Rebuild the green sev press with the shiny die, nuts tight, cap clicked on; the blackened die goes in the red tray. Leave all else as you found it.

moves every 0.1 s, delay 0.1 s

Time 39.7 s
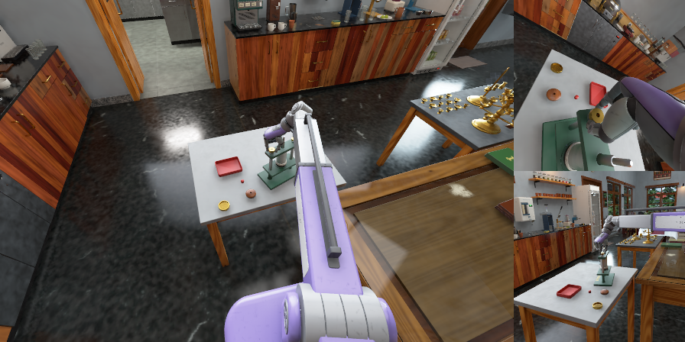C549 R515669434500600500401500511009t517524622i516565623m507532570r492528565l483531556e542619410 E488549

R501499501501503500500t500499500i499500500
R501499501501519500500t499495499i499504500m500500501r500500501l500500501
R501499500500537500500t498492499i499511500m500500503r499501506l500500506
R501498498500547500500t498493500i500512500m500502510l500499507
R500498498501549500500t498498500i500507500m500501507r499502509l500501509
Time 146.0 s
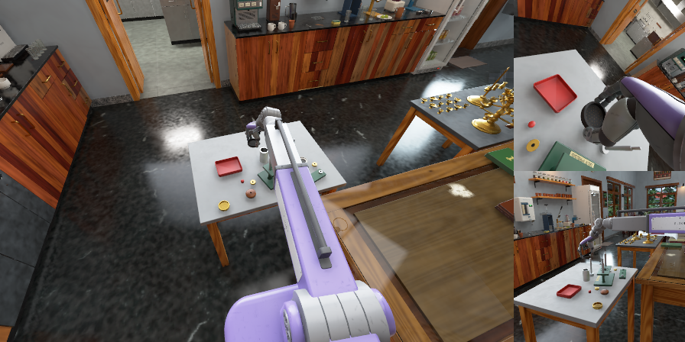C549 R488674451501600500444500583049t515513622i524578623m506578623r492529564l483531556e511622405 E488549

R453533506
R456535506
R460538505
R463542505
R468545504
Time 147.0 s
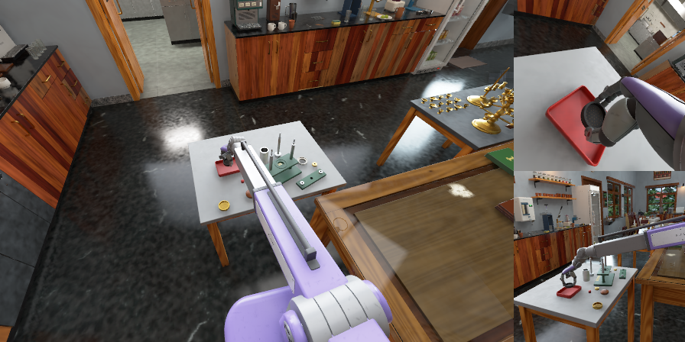C549 R457713456500600500444500583049t515513622i524578623m506578623r492529564l483531556e484655412 E488549

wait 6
R501498500
hold
hold
hold
R501503500
R501508500
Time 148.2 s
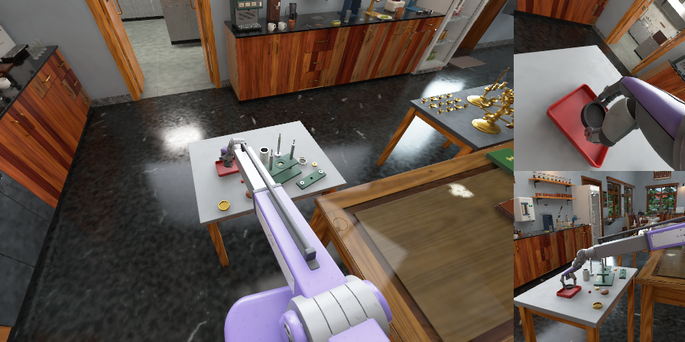C549 R457714456500600500444500583049t515513622i524578623m506578623r492529564l483531556e484657412 E488549

R500513500
R500514500
R500512500
R501508499t501510498i499493499m500494499r500500499
R501504499t500503500i500498500m500498500
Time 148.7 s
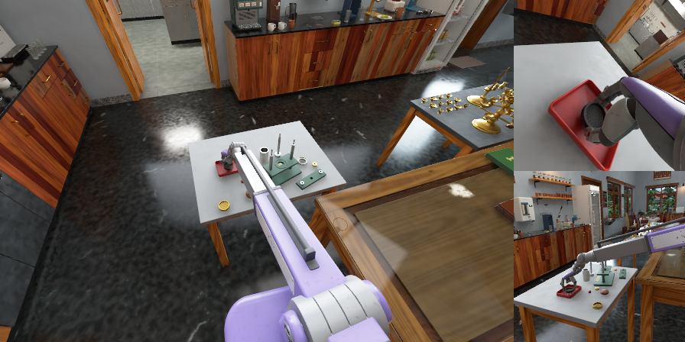C549 R457720457500600500444500583049t515513622i524578623m506578623r492529564l483531556e483663413 E488549

R501501499t500499500i500501500m500501500r499500500l499500500
Rr499500500l499500500
Rt500499500i500501500m500501500r500500499l501500500
R500499500t500499500m500501500r501500500l501500500
Rt500497500i500503500m500503500
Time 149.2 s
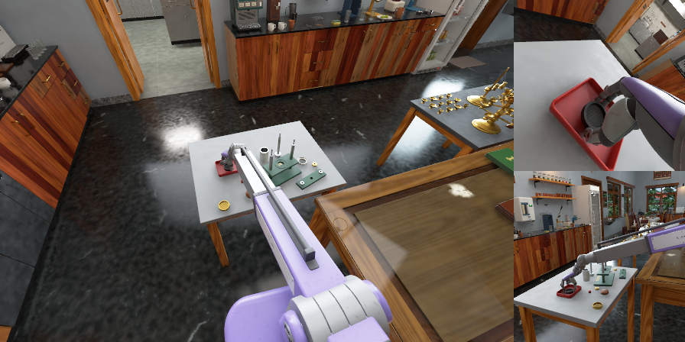C549 R457722457500600500444500583054t515511622i524580623m507580623r492529564l483531556e483664413 E488549

Rt500493499i500508500m500507500r500500503l500500502
Rt500494499l500500508
Rt500498500i499504500r499501509l500500510
R501497499t500502500l500501510
R502488499i499498500m500499500r499502508l500501508
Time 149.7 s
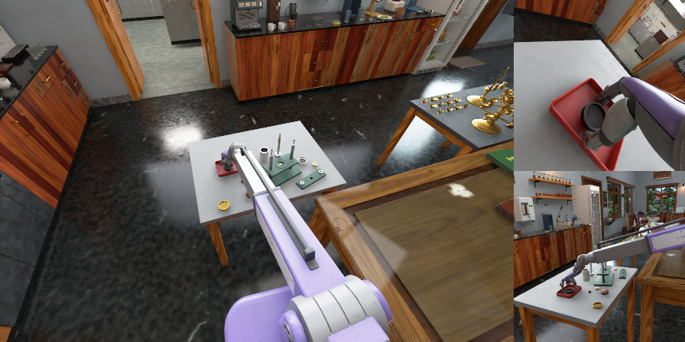C549 R457722457500600500444500583065t515506622i524587623m507586623r492529572l482531564e483664413 E488549

R501479499t500505500i500497500m500497500r500501503l500501502
R501475496t500503500i500498500m500498500r500501501l500501502
R501477491500499500500t500499500i500502500m500502500r500501501l500501502
R501483478500498500500t500496500i500504500m500504500
R501488463499497500500
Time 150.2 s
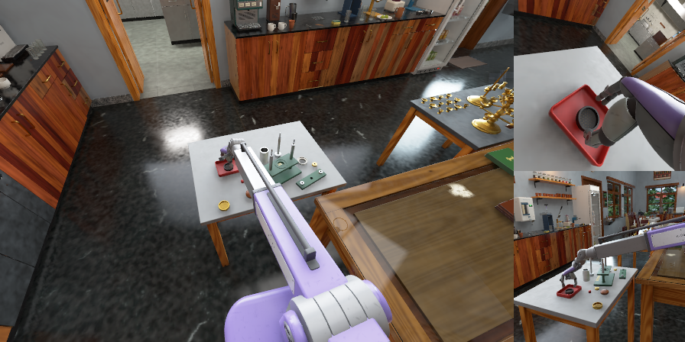C549 R457712454500600500444500583062t515509622i523586623m507586623r491531578l482532569e484657411 E488549

R501492451499496501500
R501494447500496501500l500500501
R502497444500496500500
R502498443500495500500
R501499443499495500500
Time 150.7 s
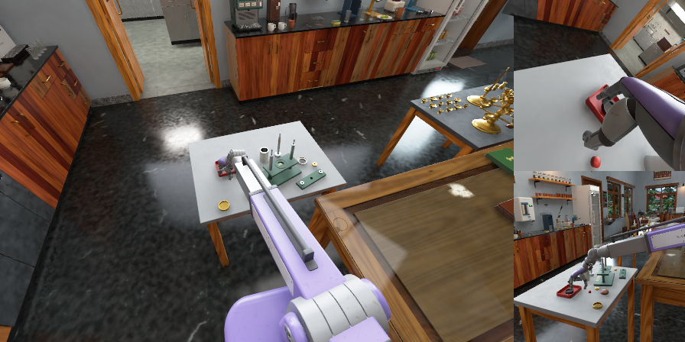C549 R457710429500600500438500579067t515507622i524588623m507588623r491532578l482532570e486653389 E488549

R501501444499496500500
R501503444499496500500
R501505445499495500500
R501507451499496500500
R501510460499497500500
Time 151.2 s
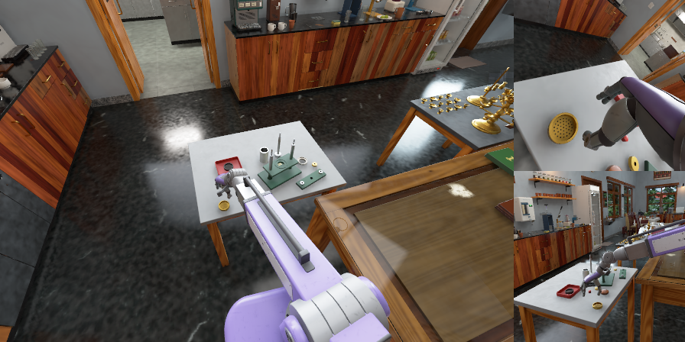C549 R457711401500600500432500574067t515506622i524588623m507588623r491532578l482532570e489653364 E488549

R501513476500498501500
R501514489
R500509497
hold
R501500500
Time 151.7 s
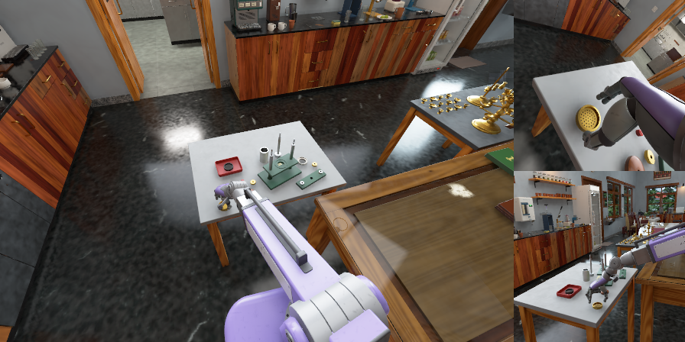C549 R457717392499600500431499572067t515506622i524588623m507588623r491532578l482532570e490658354 E488549

hold
R501499500
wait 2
R501505500500500499500t500503500i500499500m500496500
R501511499t500505500i500497500m500495500
R501513499i500497500m500495500
R501511500i500496500m500495500
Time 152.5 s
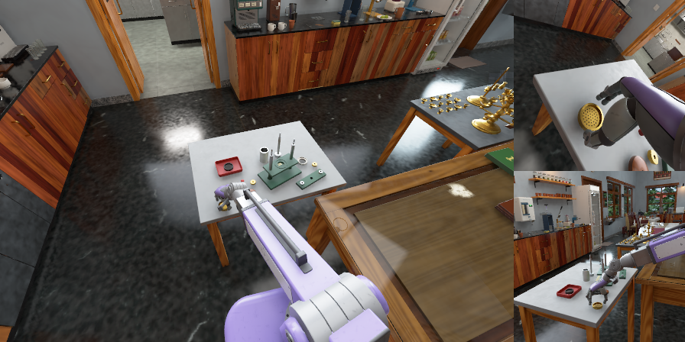C549 R457720392500600500431500572061t515510622i523586623m507585623r491532578l482532570e489659354 E488549

R501507500t500502500i500496500m500495500
Rt499502500i500496500m500495500
Rt499502500i500496500m500495500
Rt500503500i500496500m500499500
Rt500499500i500496500
Ri500496500m500501500
